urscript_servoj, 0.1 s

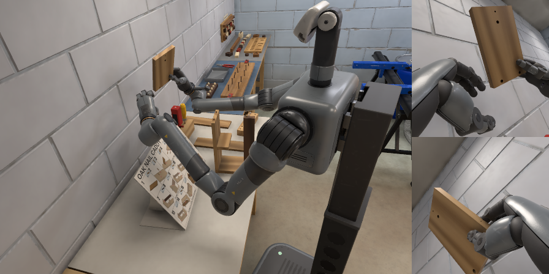R joints 51 16 -34 49 11 60 95, 698 -8 435, -6 95 31, 56 -23 79, 3, tips 31 46 119, 26 72 127, 6 60 126, -13 49 120. L joints 22 14 5 109 72 -43 -25, 674 130 376, 56 -71 -42, -48 14 -87, 46, tips 17 -16 124, 26 -78 125, 6 -78 124, -15 -79 121. Torso joints 759. Base. Camera -145 811 892, 52 -64 -57, -81 -58 -8
servoj([0.8875, 0.2816, -0.5967, 0.8549, 0.1949, 1.0532, 1.6611]) # right
rq_move(247) # right
set_thumb([0.031, 0.046, 0.119]) # right
set_index([0.026, 0.072, 0.127]) # right
set_middle([0.006, 0.060, 0.126]) # right
set_ring([-0.013, 0.049, 0.120]) # right
servoj([0.3789, 0.2495, 0.0947, 1.8995, 1.2640, -0.7429, -0.4298]) # left
rq_move(133) # left
set_thumb([0.017, -0.016, 0.124]) # left
set_index([0.026, -0.078, 0.125]) # left
set_middle([0.006, -0.078, 0.124]) # left
set_ring([-0.015, -0.079, 0.121]) # left
set_torso([0.759])
set_base([0.000, 0.000, 0.0000])

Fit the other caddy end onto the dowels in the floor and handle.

servoj([0.8853, 0.2811, -0.5949, 0.8598, 0.1955, 1.0504, 1.6609]) # right
rq_move(255) # right
set_thumb([0.030, 0.084, 0.088]) # right
set_index([0.022, 0.030, 0.110]) # right
set_middle([0.006, 0.051, 0.122]) # right
set_ring([-0.013, 0.047, 0.119]) # right
servoj([0.4107, 0.2402, 0.1314, 1.8560, 1.3244, -0.7675, -0.3413]) # left
set_middle([0.006, -0.078, 0.125]) # left
set_ring([-0.016, -0.079, 0.121]) # left
set_base([0.000, 0.000, -0.0004])
